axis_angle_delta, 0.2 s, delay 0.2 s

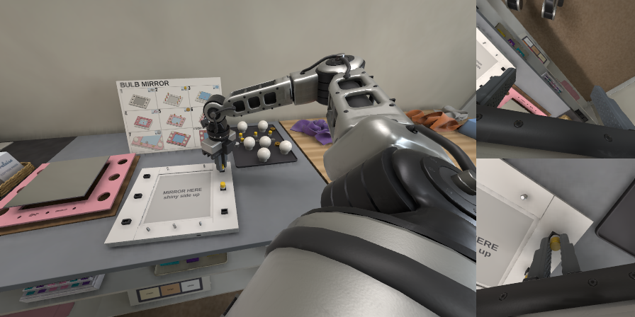R 425 -333 52, 0 0 -100, 8 -100 0, 14. L 292 199 397, 0 0 -100, 0 100 0, 110. Base. Head -48 39. Camera 98 -63 430, 52 -57 -63, -74 -68 0

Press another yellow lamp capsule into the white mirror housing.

right position: 0.1 -0.1 0.1; gripper: 2.8
left position: 0.0 0.0 0.0
base: 0.0 0.0 0.0
